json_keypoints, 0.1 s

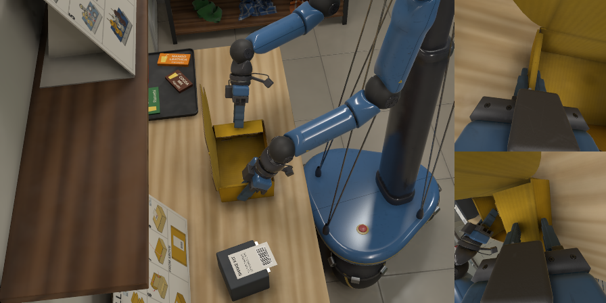R 509 11 89, 26 50 -83, -15 -83 -54, 45. L 568 237 27, 54 -9 -84, -19 -98 -1, 13. Base. Camera 790 1289 1580, -11 -61 -78, -96 28 -8
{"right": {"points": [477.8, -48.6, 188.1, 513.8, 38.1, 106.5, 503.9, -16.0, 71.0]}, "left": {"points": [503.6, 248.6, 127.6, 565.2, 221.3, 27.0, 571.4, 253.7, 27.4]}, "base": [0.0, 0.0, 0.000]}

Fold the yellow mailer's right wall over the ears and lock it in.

{"right": {"points": [482.5, -30.3, 188.4, 520.7, 42.7, 95.2, 510.1, -15.7, 68.0]}, "left": {"points": [502.4, 247.9, 123.5, 565.7, 224.2, 23.5, 570.7, 250.0, 24.1]}}
